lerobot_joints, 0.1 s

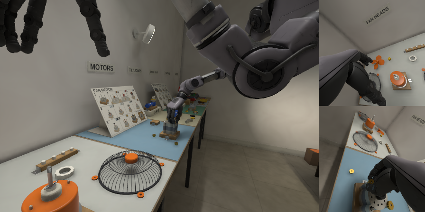R joints -33 60 111 70 -36 -30, 330 -429 105, -1 0 -100, 79 62 -1, 12, tips 17 35 124, 22 60 124, 5 63 125, -11 40 59, -27 38 53. L joints 40 -20 98 -20 -101 -3, 602 158 394, 0 0 -100, -100 0 0, 96, tips 15 12 123, 26 -105 124, 5 -106 125, -16 -106 122, -40 -102 103. Torso joints 605. Base. Camera 468 399 360, -5 -98 -20, -100 4 5
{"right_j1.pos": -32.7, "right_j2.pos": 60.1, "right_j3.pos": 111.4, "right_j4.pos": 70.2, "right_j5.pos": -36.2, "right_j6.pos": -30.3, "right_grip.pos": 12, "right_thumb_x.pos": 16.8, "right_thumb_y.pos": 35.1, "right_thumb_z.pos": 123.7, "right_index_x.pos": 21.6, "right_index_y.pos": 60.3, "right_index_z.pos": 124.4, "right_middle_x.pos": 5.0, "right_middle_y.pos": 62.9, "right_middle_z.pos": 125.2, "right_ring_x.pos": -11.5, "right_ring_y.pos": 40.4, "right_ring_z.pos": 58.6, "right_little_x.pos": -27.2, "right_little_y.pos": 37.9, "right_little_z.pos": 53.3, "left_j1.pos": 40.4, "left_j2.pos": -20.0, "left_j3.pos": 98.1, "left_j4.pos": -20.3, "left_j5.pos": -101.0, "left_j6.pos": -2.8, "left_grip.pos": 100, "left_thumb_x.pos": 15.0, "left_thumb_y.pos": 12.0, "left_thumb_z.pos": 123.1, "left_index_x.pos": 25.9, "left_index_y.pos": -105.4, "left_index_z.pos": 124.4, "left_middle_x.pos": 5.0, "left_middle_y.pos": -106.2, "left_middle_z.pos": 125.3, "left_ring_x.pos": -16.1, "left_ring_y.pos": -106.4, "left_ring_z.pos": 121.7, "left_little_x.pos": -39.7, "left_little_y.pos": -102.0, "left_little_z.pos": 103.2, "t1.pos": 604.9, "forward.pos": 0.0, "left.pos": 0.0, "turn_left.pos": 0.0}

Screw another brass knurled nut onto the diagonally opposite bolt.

{"right_j1.pos": -35.9, "right_j2.pos": 55.2, "right_j3.pos": 113.9, "right_j4.pos": 47.2, "right_j5.pos": -32.6, "right_j6.pos": -3.1, "right_grip.pos": 13, "right_thumb_x.pos": 16.7, "right_thumb_y.pos": 34.4, "right_thumb_z.pos": 123.6, "right_index_x.pos": 21.6, "right_index_y.pos": 60.8, "right_index_z.pos": 124.3, "right_middle_x.pos": 5.0, "right_middle_y.pos": 63.4, "right_middle_z.pos": 125.0, "right_ring_x.pos": -11.5, "right_ring_y.pos": 39.8, "right_ring_z.pos": 60.0, "right_little_x.pos": -27.2, "right_little_y.pos": 38.0, "right_little_z.pos": 54.5, "left_j1.pos": 40.4, "left_j2.pos": -20.1, "left_j3.pos": 98.0, "left_j4.pos": -20.4, "left_j5.pos": -100.9, "left_j6.pos": -2.8, "left_grip.pos": 100, "left_thumb_x.pos": 15.0, "left_thumb_y.pos": 11.9, "left_thumb_z.pos": 123.1, "left_index_x.pos": 25.9, "left_index_y.pos": -105.4, "left_index_z.pos": 124.4, "left_middle_x.pos": 5.0, "left_middle_y.pos": -106.2, "left_middle_z.pos": 125.3, "left_ring_x.pos": -16.1, "left_ring_y.pos": -106.4, "left_ring_z.pos": 121.7, "left_little_x.pos": -39.7, "left_little_y.pos": -102.0, "left_little_z.pos": 103.2, "t1.pos": 604.9, "forward.pos": 0.0, "left.pos": -0.2, "turn_left.pos": 0.0}
